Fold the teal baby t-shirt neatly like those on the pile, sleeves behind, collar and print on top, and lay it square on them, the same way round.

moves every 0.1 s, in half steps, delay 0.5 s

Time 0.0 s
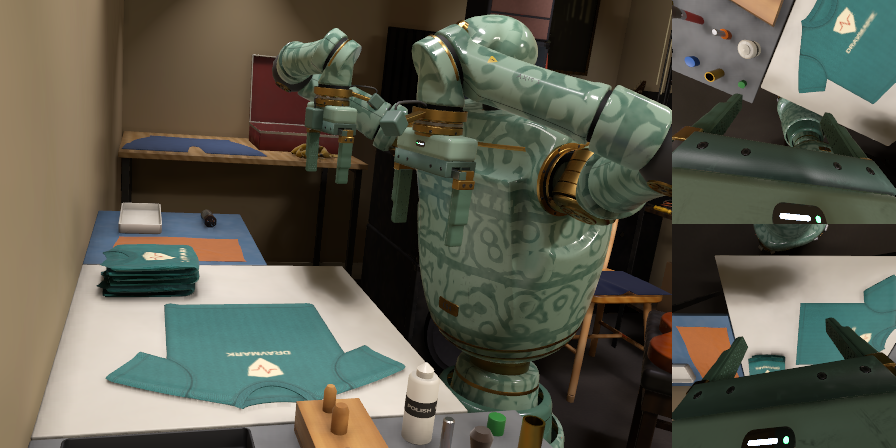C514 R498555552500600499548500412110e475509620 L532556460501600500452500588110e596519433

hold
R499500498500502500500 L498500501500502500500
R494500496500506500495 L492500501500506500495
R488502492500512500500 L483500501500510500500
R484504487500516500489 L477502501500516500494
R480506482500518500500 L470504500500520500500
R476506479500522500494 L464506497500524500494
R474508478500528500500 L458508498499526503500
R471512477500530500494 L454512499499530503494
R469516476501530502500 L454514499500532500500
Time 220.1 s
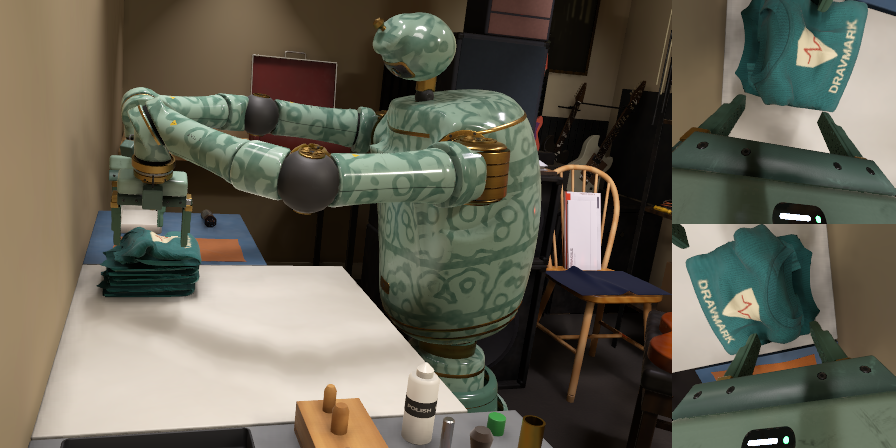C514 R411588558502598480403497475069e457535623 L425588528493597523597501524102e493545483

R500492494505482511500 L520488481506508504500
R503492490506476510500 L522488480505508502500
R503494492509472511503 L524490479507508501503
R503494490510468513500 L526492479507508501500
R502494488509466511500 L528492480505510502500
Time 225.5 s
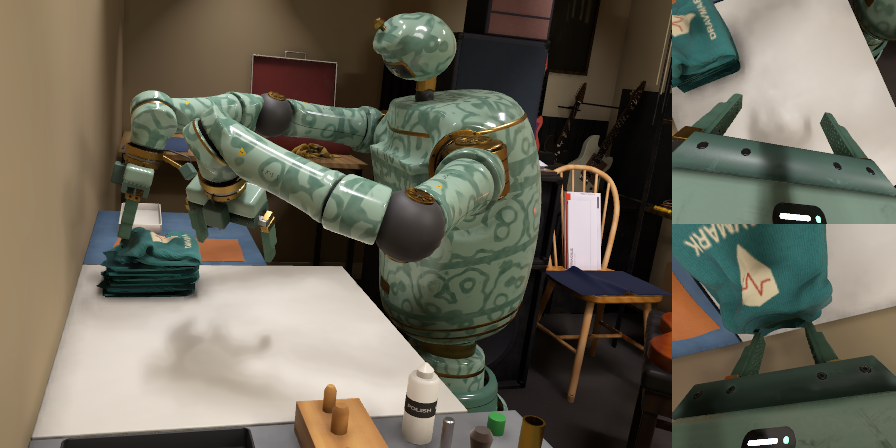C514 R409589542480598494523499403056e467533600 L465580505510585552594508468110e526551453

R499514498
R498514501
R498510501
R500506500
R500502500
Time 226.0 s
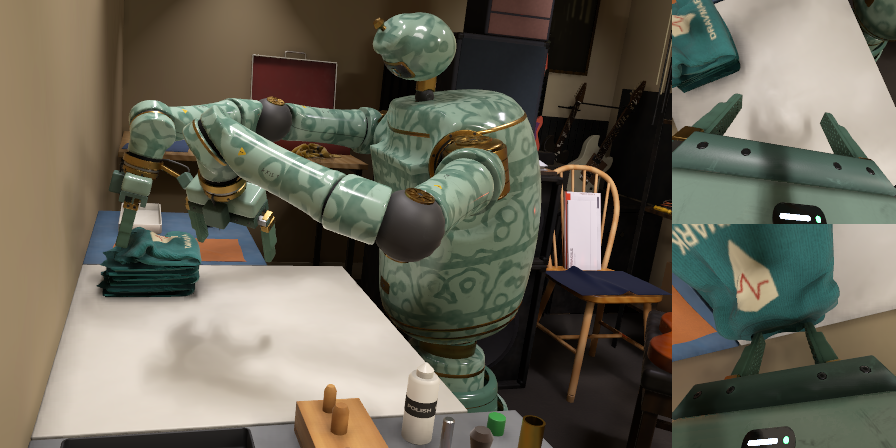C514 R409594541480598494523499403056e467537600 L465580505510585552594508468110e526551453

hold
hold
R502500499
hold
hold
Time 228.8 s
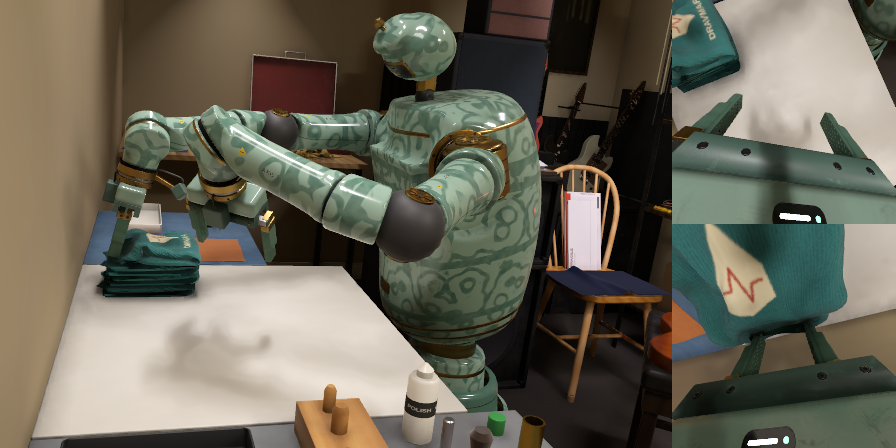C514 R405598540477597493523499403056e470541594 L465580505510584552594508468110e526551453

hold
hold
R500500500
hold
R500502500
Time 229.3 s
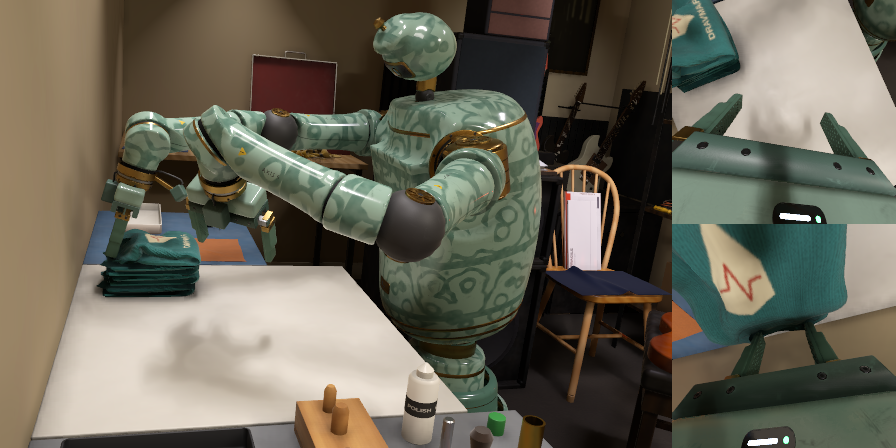C514 R404598540475597493523499403056e470541594 L465580505510584552594508468110e526551453

R500502500501502502500
R500502500
R498502501499500503500
R496502500500500504500
R494502500500500504500
R496502500500500504500
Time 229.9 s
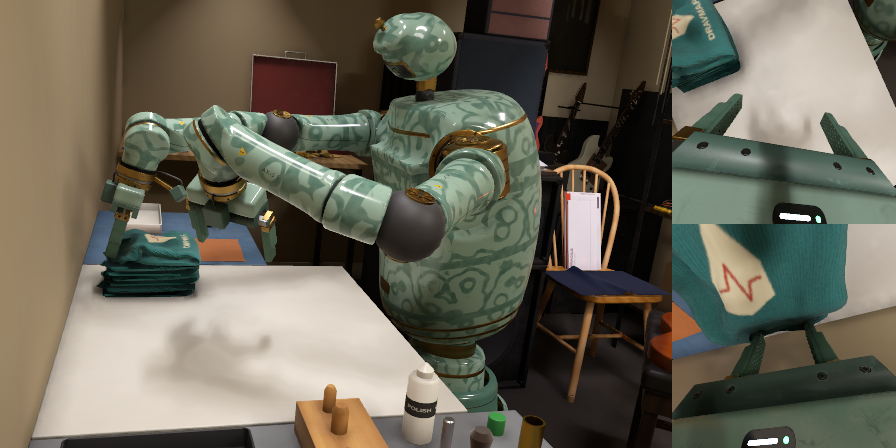C514 R404598540475597493523499403056e471541593 L465580505510585552594508468110e526551453

R494502502500500504500
R494502502500500504500
R494500500500500504500
R492500501500502504500
R492500501498502505500
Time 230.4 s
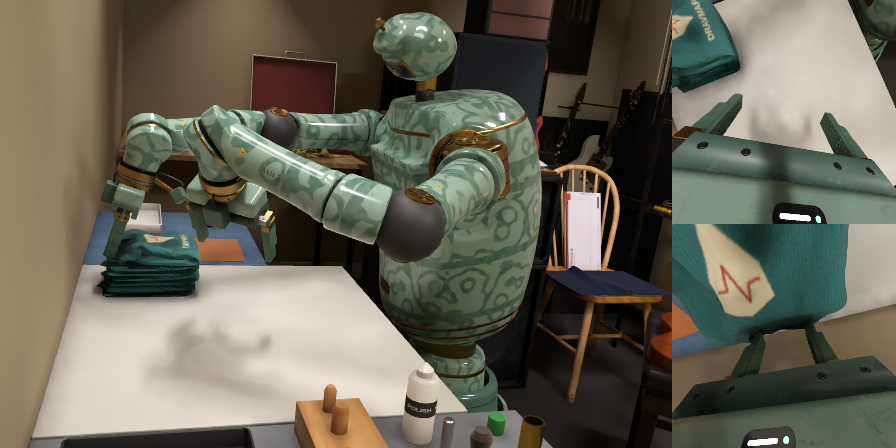C514 R404598540472596492523499403056e469540596 L465580505510584553594508468110e526551453

R494500500499500507500
R494500500
R494500500500500504500
R496500500
R496500502
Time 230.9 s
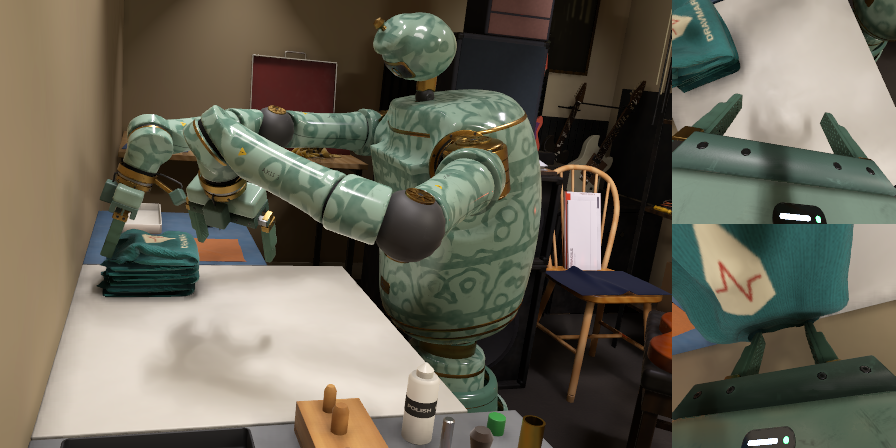C514 R402598540469595491522498403056e467540598 L465580505510584553594508468110e526551453

R496500502501500502500
R498500501
hold
hold
hold
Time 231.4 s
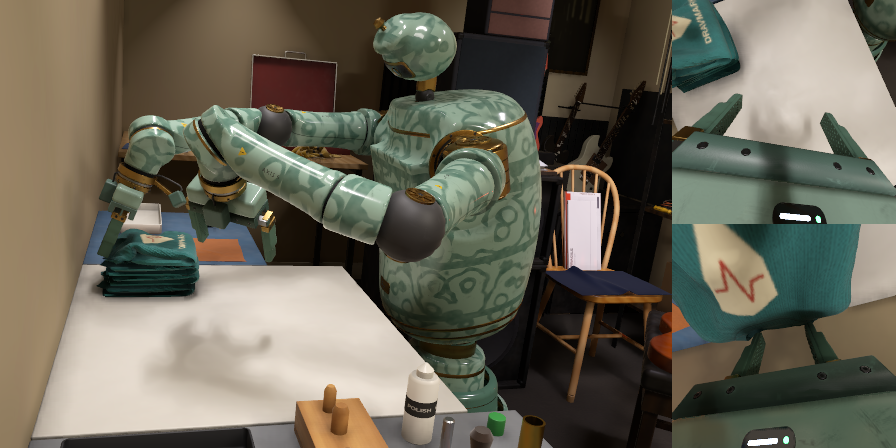C514 R401597539466594490523498403056e467539600 L465580505510585552594508468110e526551453

hold
R500496500
R500492500
R501484502
R501478502
R503476501499502498500
R503476501498502496497
R502474506500500496500
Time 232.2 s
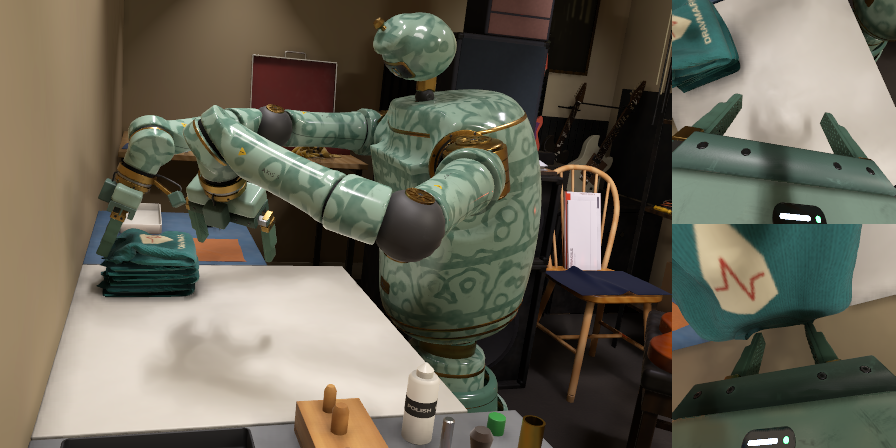C514 R401597539466593491523499403056e467539599 L465580505510584552594508468110e526551453

R504472509500502496495
R503474514500502496500
R502476516500504496494
R503482518500504496500
R503488518500504496494
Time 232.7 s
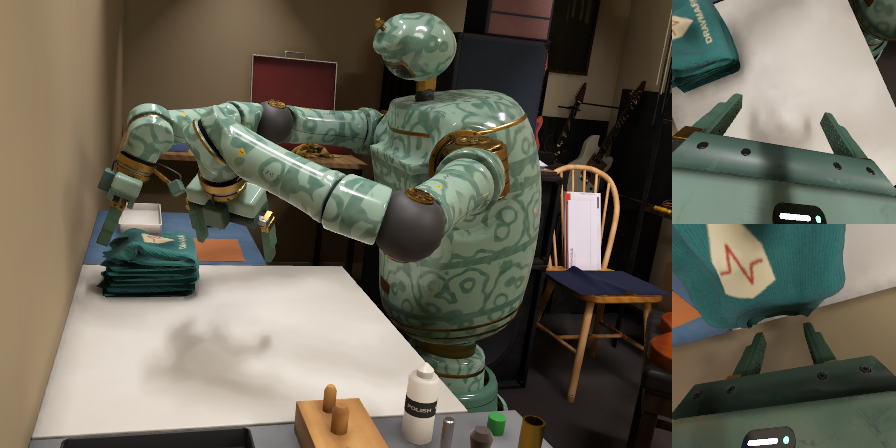C514 R401591540468594491522498402053e467536599 L465580505510584553594508468110e526551453

R502492521500504494500
R503492523500504496494
R505494522500504496500
R504496526500504496494
R504498526500504496500
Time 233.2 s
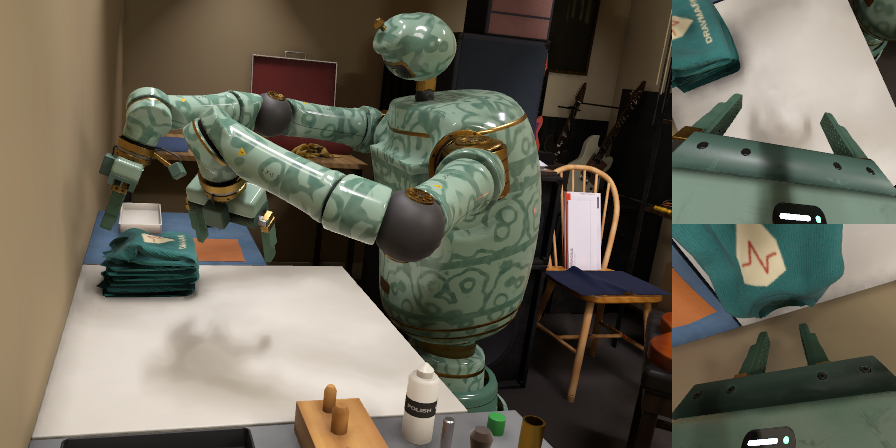C514 R401586543471595492519498402036e466533601 L465580505510584553594508468110e526551453

R504498524500502496494
R502498521498502496500
R502498514499502498500
R501498508
hold
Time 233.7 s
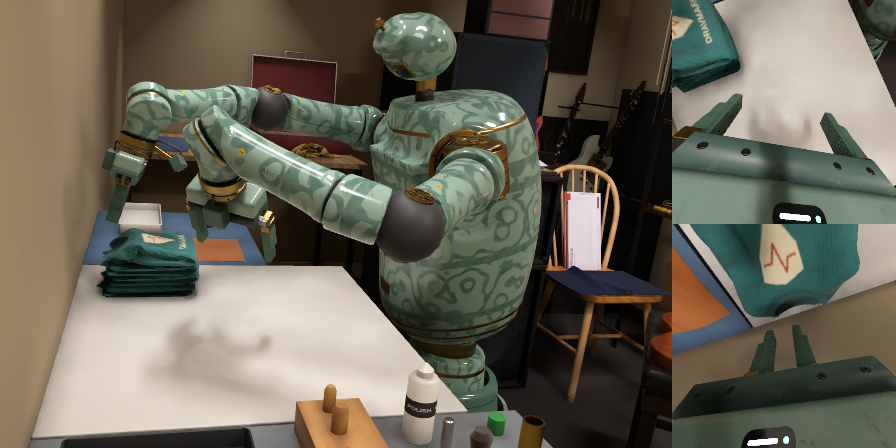C514 R402585550475597493515497401024e463530609 L465580505510584553594508468110e526551453

hold
R500502500500502500496
R500506500
R499512498498504501495
R498514496498506501500
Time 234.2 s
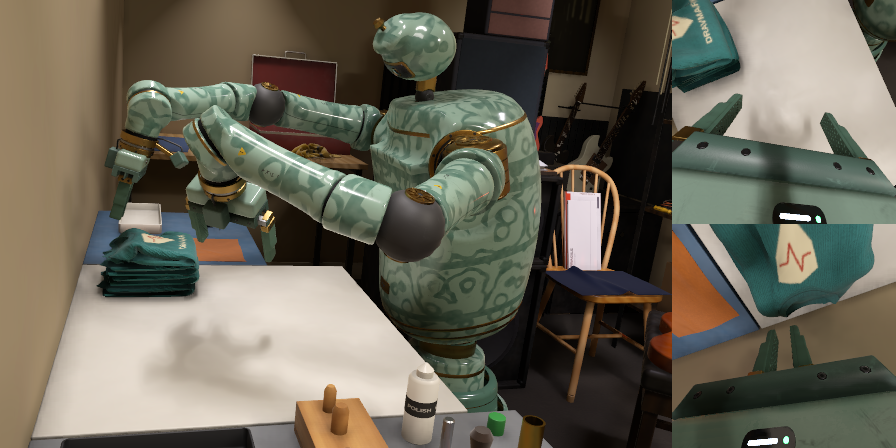C514 R402585553476597493514497401018e461529613 L465580505510584553594508468110e526551453

R499516498498506501500
R499516498498504501497
R499516498498504501500
R499516498498504501500
R499516498498504501500
R499516498
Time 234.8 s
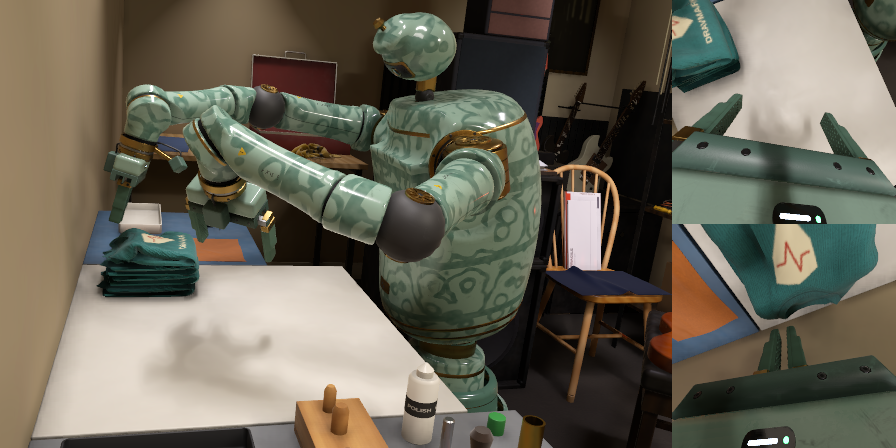C514 R401587553476597493510496401010e461531612 L465580505510585552594508468110e526551453

R499516498500502500500
R499516498
R497516499
R498516501
R498512501
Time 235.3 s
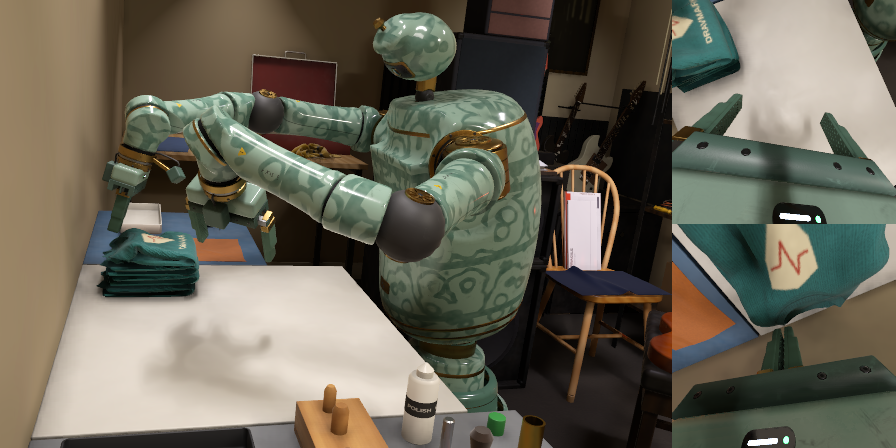C514 R401592552475597493507494400003e461534611 L465580505510584552594508468110e526551453

R498508501500500500497
hold
R502500499500500500506
hold
hold
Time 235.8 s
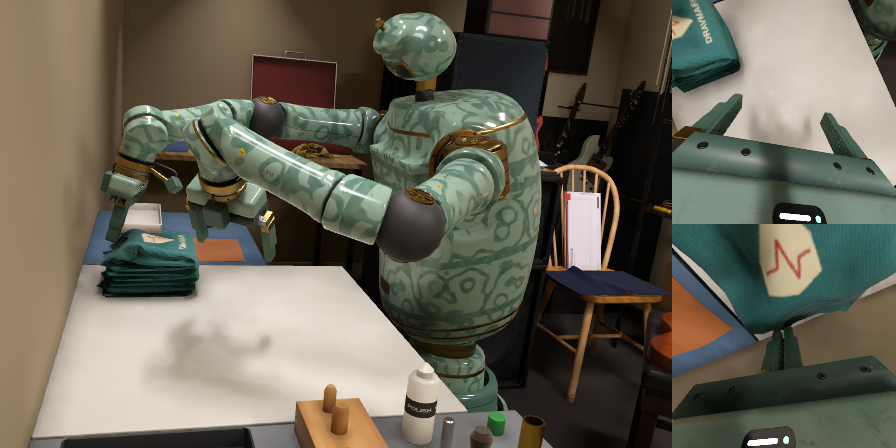C514 R400597552475597493506494400003e462537610 L465580505510585552594508468110e526551453

hold
hold
R501500502
R501502502499500503500
R500504500
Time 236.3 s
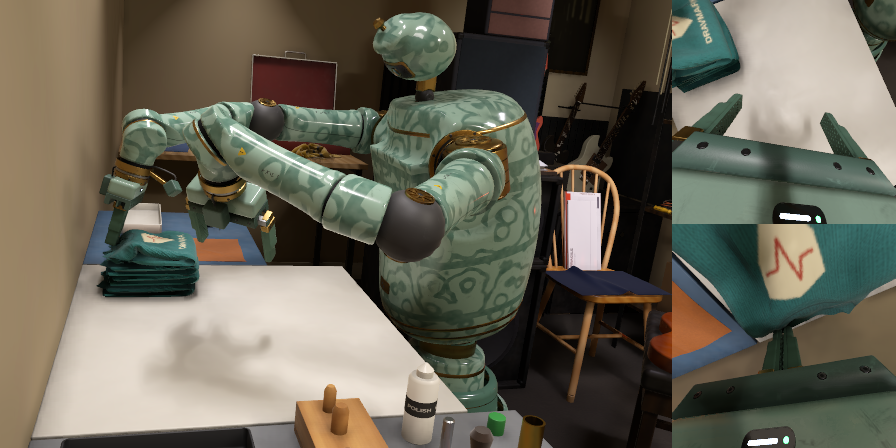C514 R400598552476597493506494400002e462537609 L465580505510584552594508468110e526551453

R500504500
hold
hold
R501504502
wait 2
R500502500
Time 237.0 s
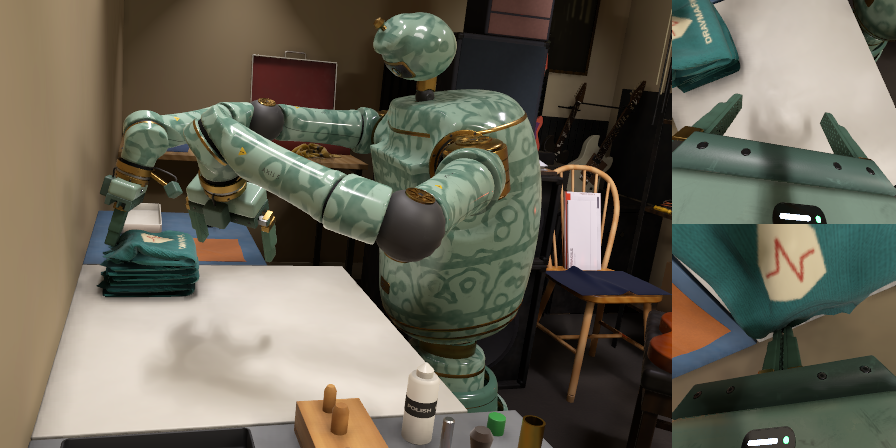C514 R400598552474596493506494400002e462537610 L465580505510584552594508468110e526551453

R498502501500500500500
R497504499499500503500
R497502499
R496500500499500503500
R495502498500500504500
R496500500500500504500
R494500500499500503500
R493500499497500503500
R495500498498500505500
